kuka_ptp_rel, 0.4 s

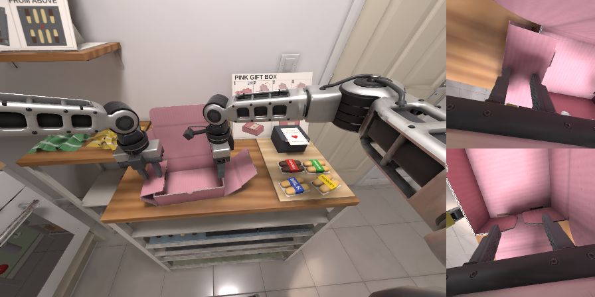R joints 91 22 -101 89 92 -79 -24, 457 -59 80, 0 0 -100, 100 3 0, 67. L joints 107 34 -122 99 102 -65 57, 454 157 83, 1 -3 -100, -1 -100 3, 33. Torso joints 444. Base. Head -10 42. Camera 119 -15 464, 73 -13 -67, -17 -98 0

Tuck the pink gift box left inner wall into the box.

R: PTP_REL {A1 0.13, A2 0.28, A3 0.01, A4 0.57, A5 -0.08, A6 0.03, A7 0.30}
R: GRIP(67.9)
L: PTP_REL {A1 0.79, A2 -1.24, A3 1.26, A4 0.36, A5 0.70, A6 -1.25, A7 1.52}
L: GRIP(32.1)
